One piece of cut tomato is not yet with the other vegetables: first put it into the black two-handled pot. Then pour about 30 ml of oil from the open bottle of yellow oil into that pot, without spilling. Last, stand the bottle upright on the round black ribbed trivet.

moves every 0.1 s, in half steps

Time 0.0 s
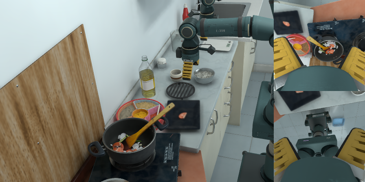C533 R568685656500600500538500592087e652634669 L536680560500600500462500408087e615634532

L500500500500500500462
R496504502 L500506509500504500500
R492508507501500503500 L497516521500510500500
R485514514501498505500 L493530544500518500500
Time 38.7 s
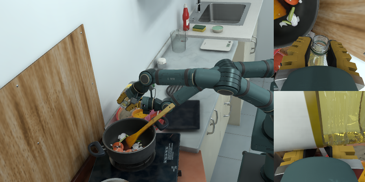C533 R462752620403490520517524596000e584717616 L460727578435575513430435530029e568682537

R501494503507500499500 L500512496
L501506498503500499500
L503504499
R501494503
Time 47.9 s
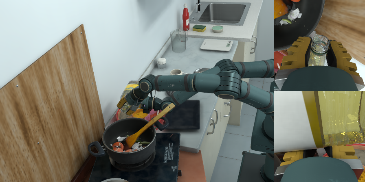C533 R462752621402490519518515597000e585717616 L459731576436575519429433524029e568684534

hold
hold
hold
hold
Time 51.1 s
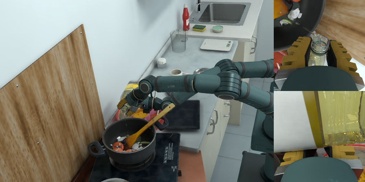C533 R462752621402490519518514597000e585717616 L459731576436574520429433523029e568684533

hold
hold
hold
hold
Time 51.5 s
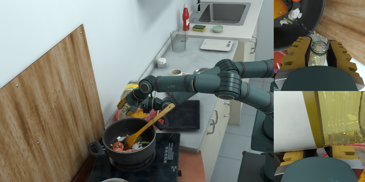C533 R462752621402490519518514597000e585717616 L459731576436574520429433523029e568684533

hold
hold
hold
hold
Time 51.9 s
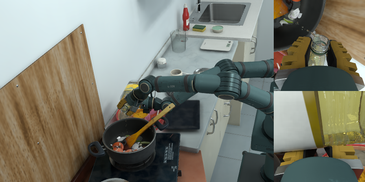C533 R462752621402490519518514597000e585717616 L459731576436574520429433523029e567684533

hold
hold
hold
hold
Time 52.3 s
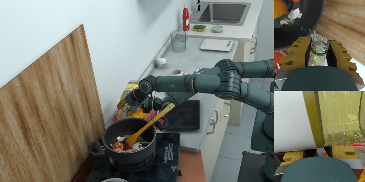C533 R462752621402490519518514597000e585717616 L459731576436574520429433523029e568684533

hold
hold
hold
hold
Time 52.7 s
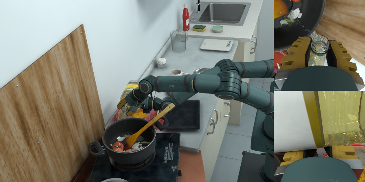C533 R462752621402490519518514597000e585717616 L459731576436574520429433523029e568684533

hold
hold
hold
hold
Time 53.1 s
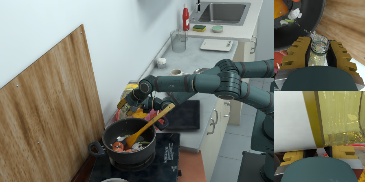C533 R462752621402490519518514597000e585717616 L459731576436574520429433523029e568684533

hold
hold
R501496498497500501500 L502494501497500501500
R501496498495500501500 L502488504493500501500
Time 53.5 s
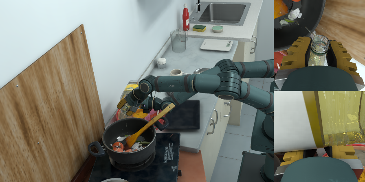C533 R462752621402490519518515597000e585717616 L459731576436574520429433523029e568684533

R501496498492500502500 L503484506493500501500
R500496500492500502500 L503486506493500501500
L502490504495500501500
R501496498497500501500
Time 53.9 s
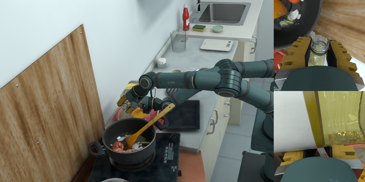C533 R462752621403489520518520596000e584718616 L460729577435575516430434527029e568682536

R503496499
hold
hold
L500498500
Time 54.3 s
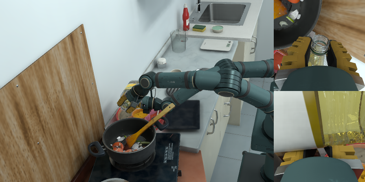C533 R463752621403489520518520596000e585717616 L460728577435575516430434527029e568682535

hold
hold
hold
hold
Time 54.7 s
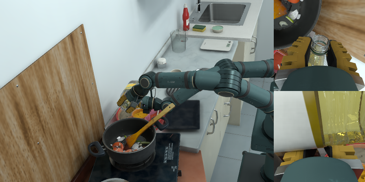C533 R462752621403489520518521596000e585717616 L459728577435575516430434527029e568682536

hold
hold
hold
hold
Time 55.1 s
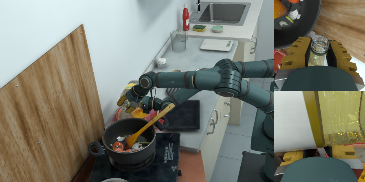C533 R462752621403489520518520596000e585717616 L459728577435575516430434527029e568682536

hold
hold
hold
hold
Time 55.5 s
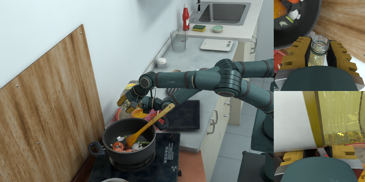C533 R462752621403489520518520596000e585717616 L459728577435575516430434527029e568682536

hold
hold
hold
hold
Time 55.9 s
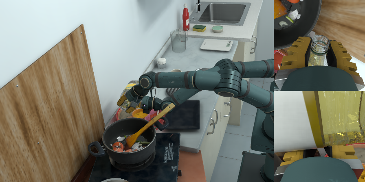C533 R462752621403489520518520596000e585717616 L459728577435575516430434527029e568682536

hold
hold
hold
hold
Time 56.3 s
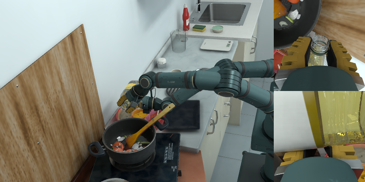C533 R462752621403489520518520596000e585717616 L459728577435575516430434527029e568682536

hold
hold
hold
hold
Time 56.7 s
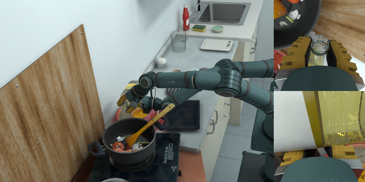C533 R462752621403489520518520596000e585717616 L459728577435575516430434527029e568682536

hold
hold
hold
hold
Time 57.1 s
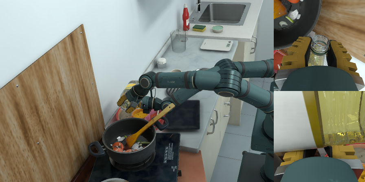C533 R462752621403489520518520596000e585717616 L459728577435575516430434527029e568682536

hold
hold
hold
hold
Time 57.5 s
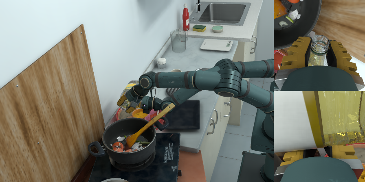C533 R462752621403489520518520596000e585717616 L459728577435575516430434527029e568682536

hold
hold
hold
hold
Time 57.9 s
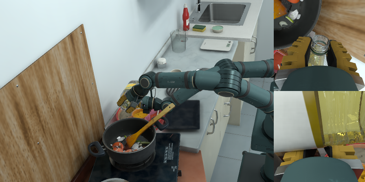C533 R462752621403489520518520596000e585717616 L459728577435575516430434527029e568682536

hold
hold
hold
hold
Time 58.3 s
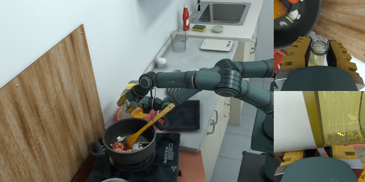C533 R462752621403489520518520596000e585717616 L459728577435575516430434527029e568682536

hold
hold
hold
hold
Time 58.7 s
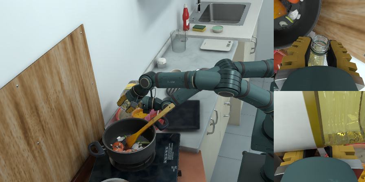C533 R462752621403489520518520596000e585717616 L459728577435575516430434527029e568682536

hold
hold
hold
hold
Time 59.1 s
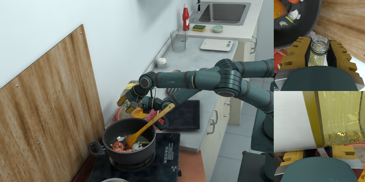C533 R462752621403489520518520596000e585717616 L459728577435575516430434527029e568682536

hold
hold
hold
hold
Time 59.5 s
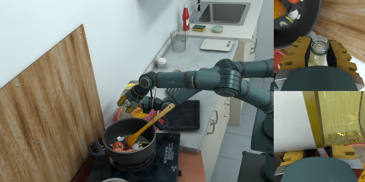C533 R462752621403489520518520596000e585717616 L459728577435575516430434527029e568682536

hold
hold
hold
hold
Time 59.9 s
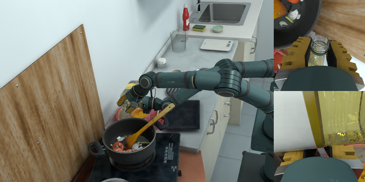C533 R462752621403489520518520596000e585717616 L459728577435575516430434527029e568682536

hold
hold
hold
hold
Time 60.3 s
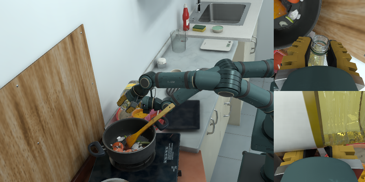C533 R462752621403489520518520596000e585717616 L459728577435575516430434527029e568682536

hold
hold
hold
hold
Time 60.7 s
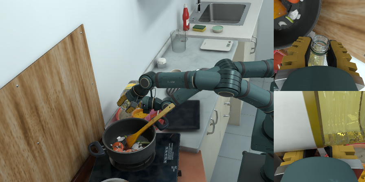C533 R462752621403489520518520596000e585717616 L459728577435575516430434527029e568682536

hold
hold
hold
hold
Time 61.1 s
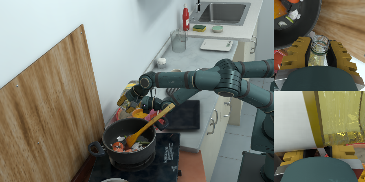C533 R462752621403489520518520596000e585717616 L459728577435575516430434527029e568682536

hold
hold
hold
hold
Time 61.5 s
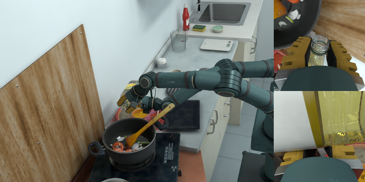C533 R462752621403489520518520596000e585717616 L459728577435575516430434527029e568682536

hold
hold
hold
R500498500498500499500 L502496501498500499500
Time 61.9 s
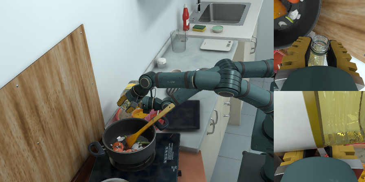C533 R462752621403489520518520596000e585717616 L459728577435575516430434527029e568682536

R500496500496500500500 L502492504496500500500
R500496500492500502500 L503486506492500502500
R501496498489500503500 L504480509487500502500
R501496498485500503500 L504476514485500503500
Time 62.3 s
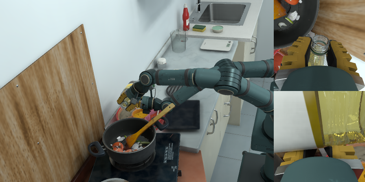C533 R462752620403490521518526595000e584717616 L460726578435575511431435531029e568681538

R501496498482500504500 L504472518482500504500
R503496499479500504500 L505468524477500503500
R502494501476502505500 L506464526475500504500
R502496504471502506500 L506462533474502506500
